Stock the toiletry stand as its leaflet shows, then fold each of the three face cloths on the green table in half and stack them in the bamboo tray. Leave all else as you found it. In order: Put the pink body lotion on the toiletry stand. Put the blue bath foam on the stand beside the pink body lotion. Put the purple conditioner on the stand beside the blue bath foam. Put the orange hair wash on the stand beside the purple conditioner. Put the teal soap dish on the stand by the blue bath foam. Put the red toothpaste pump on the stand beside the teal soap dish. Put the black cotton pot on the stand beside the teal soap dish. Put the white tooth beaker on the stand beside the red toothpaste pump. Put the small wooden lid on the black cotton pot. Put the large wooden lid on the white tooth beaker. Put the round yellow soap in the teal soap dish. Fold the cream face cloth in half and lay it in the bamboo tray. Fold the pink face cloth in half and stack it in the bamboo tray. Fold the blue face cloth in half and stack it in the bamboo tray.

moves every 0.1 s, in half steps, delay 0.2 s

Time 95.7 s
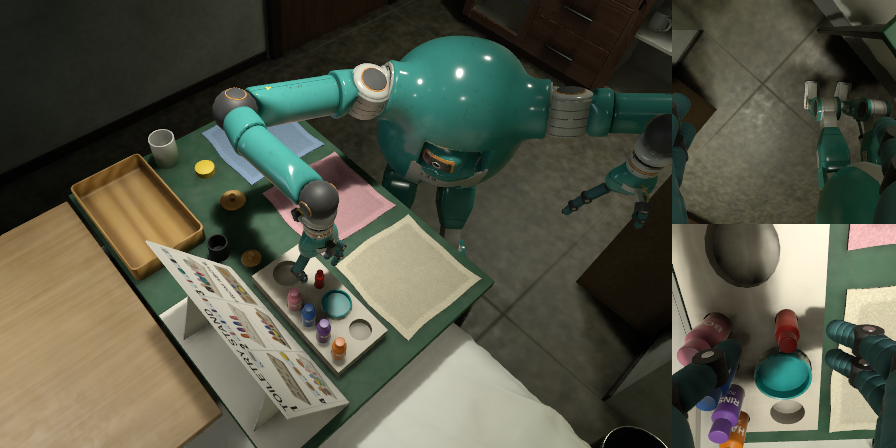C554 R502738391501600499573500569061t500460645i512538647m488538647e455684451 L653711412500600500401500512126t500575645i512426647m488426647e716671448

R428496543502500502500
R425498542
R424502536500500502500
R421504532
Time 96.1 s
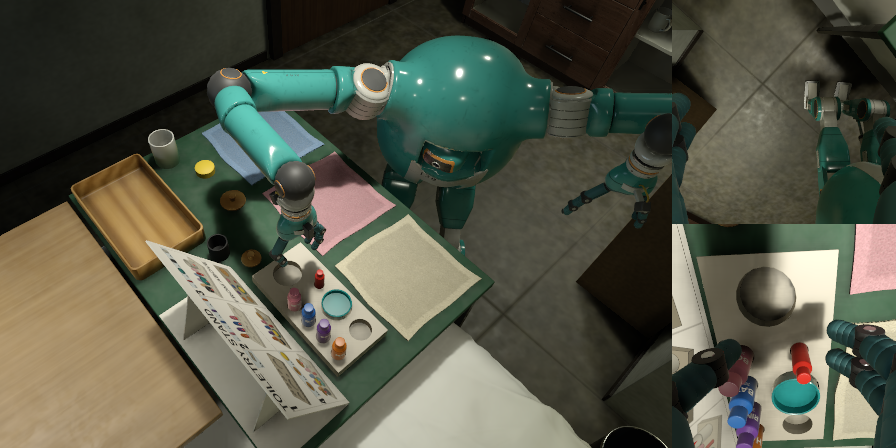C554 R488736399501600500573500569061t500460645i512538647m488539647e451680465 L653711412500600500401500512126t500575645i512426647m488426647e716671448

R418508527
R417510523
R416510519
R417508521
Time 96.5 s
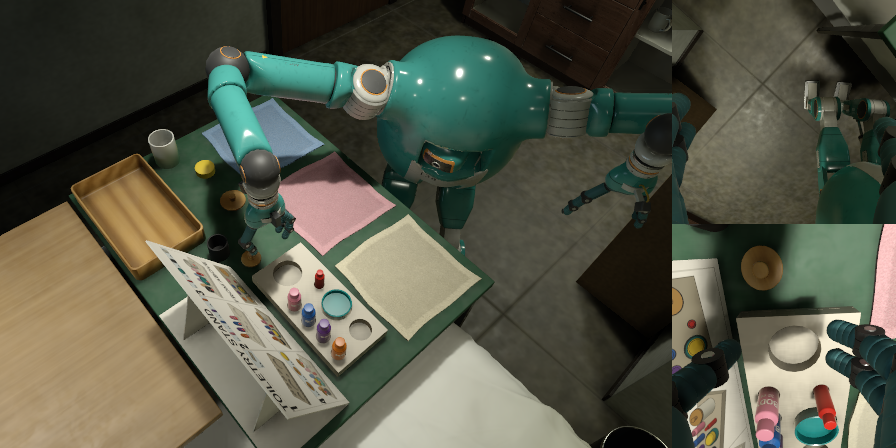C554 R470737405501600500573500569061t500460645i512538647m488539647e449677478 L653711412500600500401500512126t500575645i512426647m488426647e716671448

R417508521
R417510521
R424516517
R434524517
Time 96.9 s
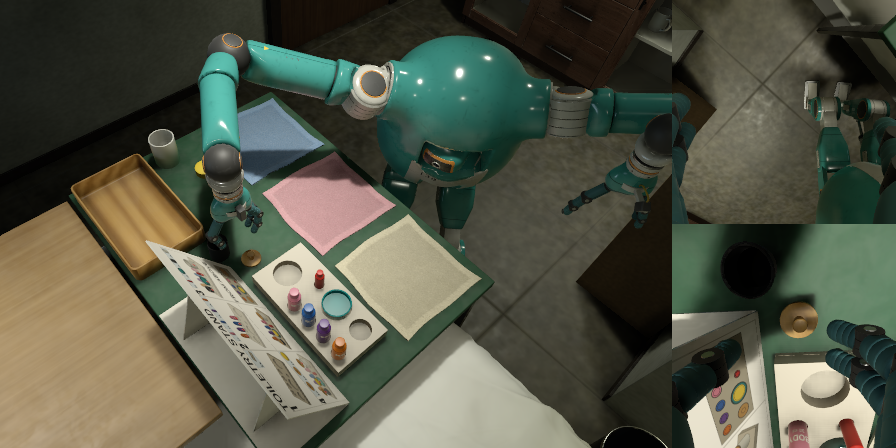C554 R452739410501600500573500569061t500460645i512538647m488539647e449675485 L653711412500600500401500512126t500575645i512426647m488426647e716671448

R457536510
R480546504
R496548501
R500540500
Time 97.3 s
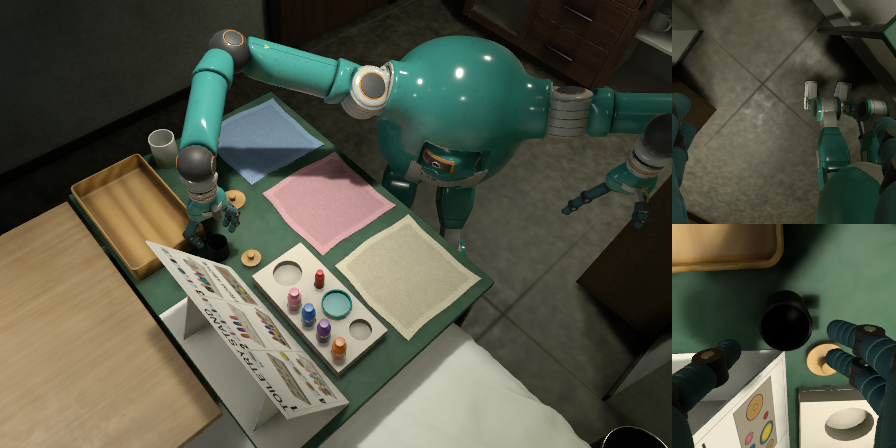C554 R442747412501600500573500568061t500460645i512538647m488539647e449675486 L653711412500600500401500512126t500575645i512426647m488426647e716671448

R500530500
R500518500
R500510500
hold
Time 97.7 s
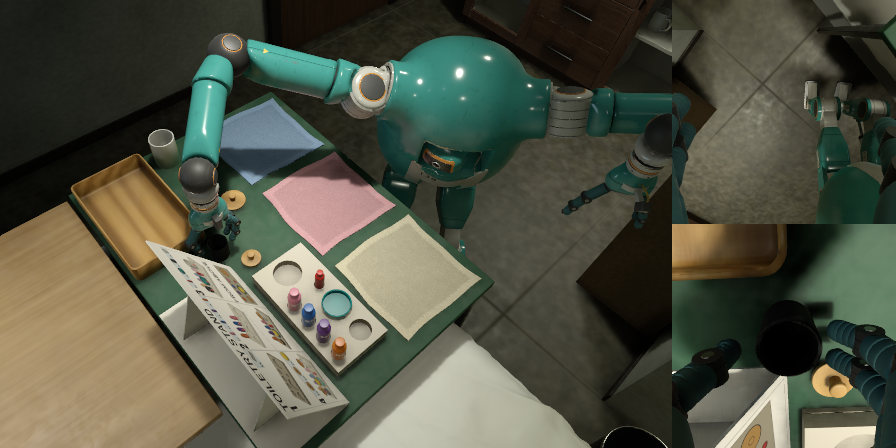C554 R442753412500600500573500568061t500460645i512538647m488539647e449676485 L653711412500600500401500512126t500575645i512426647m488426647e716671448

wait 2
R502498500t500505500i500495500m500495500
R502498502
Rt500505500i500495500m500495500
Rt500505500i500495500m500495500
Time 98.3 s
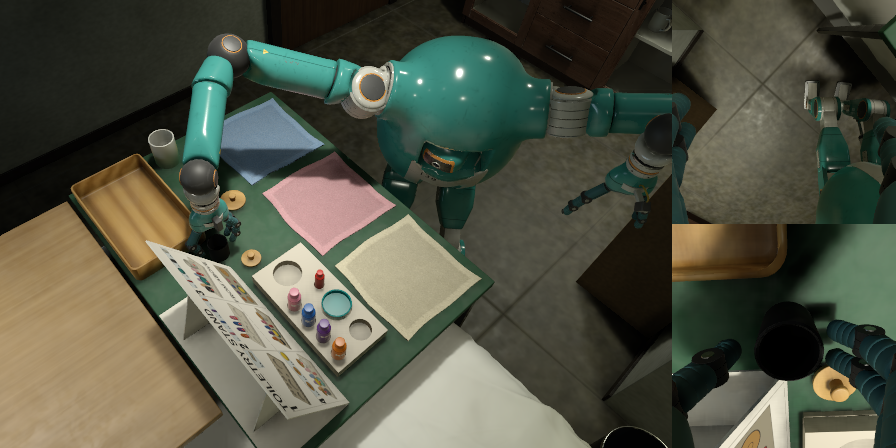C554 R443754412500600500573500568057t500462645i512537647m488537647e449676485 L653711412500600500401500512126t500575645i512426647m488426647e716671448

Rt500505500i500495500m500495500
Rt500505500i500495500m500495500
Rt500505500i500494500m500495500
Rt500505500i500494500m500495500
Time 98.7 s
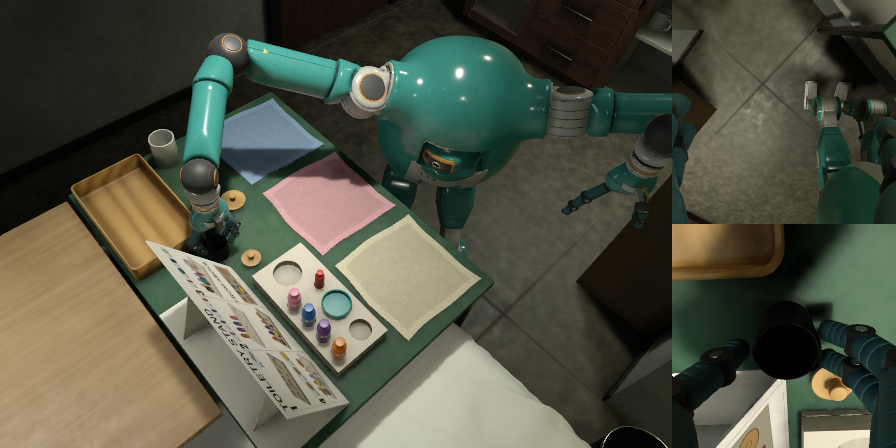C554 R443754412500600500573500568046t500468645i512531647m488531647e449676485 L653711412500600500401500512126t500575645i512426647m488426647e716671448

Rt500502500i500498500m500498500
Rt500507498i500495498m500495498
Rt500512496i500491497m500491497
Rt500513496i500489497m500490497
Rt500513496m500489498
hold
R500498500
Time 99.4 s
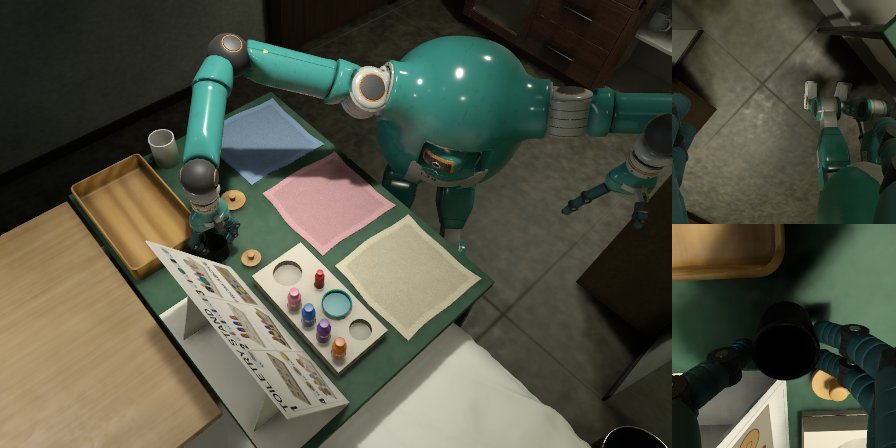C554 R443754412500600500573500568040t500471645i512528647m488528646e449676485 L653711412500600500401500512126t500575645i512426647m488426647e716671448

R500490500t500513497
R500478500
R502466500
R502458500
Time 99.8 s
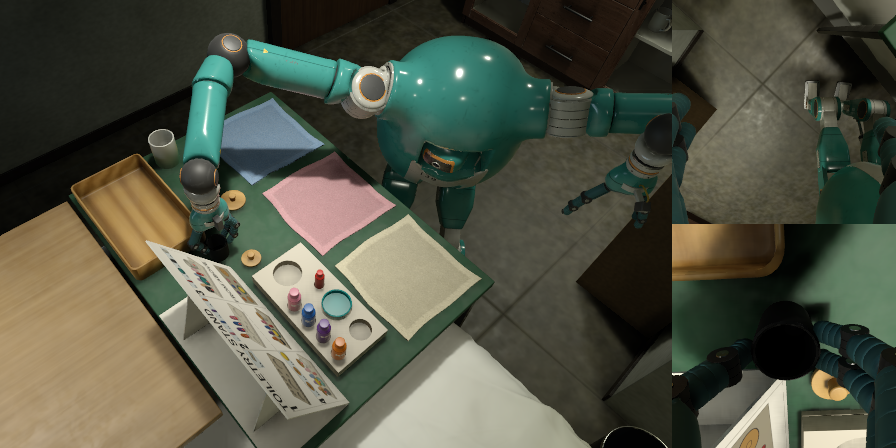C554 R443752412500600500573500568040t500471645i512528647m488528646e449676485 L653711412500600500401500512126t500575645i512426647m488426647e716671448

R500448500
R506440499
R528444496500506500500
R553454488500510500500
